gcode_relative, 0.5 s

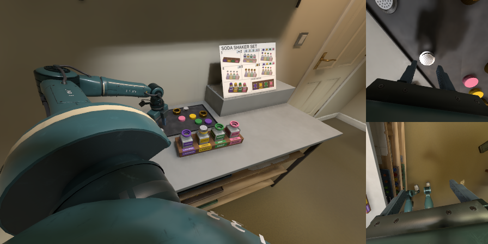R 516 -219 280, 0 0 -100, 0 -100 0, 110. L 279 548 55, 0 -1 -100, 91 41 0, 50. Base. Head 54 40. Camera 79 69 509, 45 62 -64, 81 -59 0

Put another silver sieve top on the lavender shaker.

T2 G91 G1 X-3.1 Y5.7 Z-11.2 A-0.1 B-0.1 C-0.2 S49.9
